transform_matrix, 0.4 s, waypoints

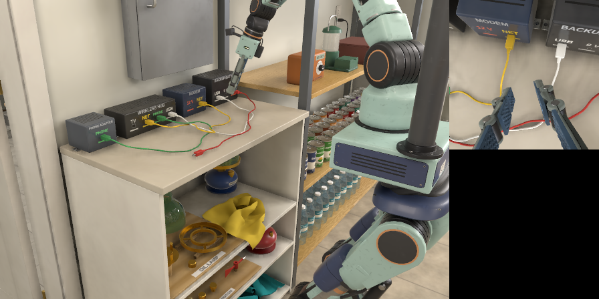R 602 -148 954, 32 14 -94, 43 -91 1, 35. Base. Camera -238 1017 1315, 55 -74 -39, -80 -60 0
matrix: 0.847 0.425 0.318 0.602 0.402 -0.905 0.140 -0.148 0.347 0.009 -0.938 0.954; gripper: 0.035
base: 0.000 0.000 0.000

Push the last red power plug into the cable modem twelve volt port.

matrix: 0.600 0.768 0.224 0.545 0.720 -0.640 0.266 -0.001 0.348 0.002 -0.937 0.954
